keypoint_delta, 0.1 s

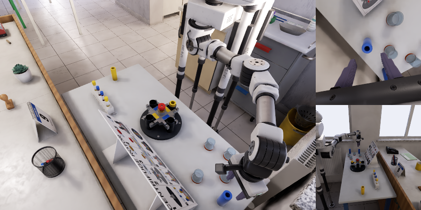R 263 614 210, 0 100 0, -22 0 98, 54. Base. Camera 774, 2 74 67, 100 -2 0

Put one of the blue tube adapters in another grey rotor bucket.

R499509498501500501498500500 B500500500
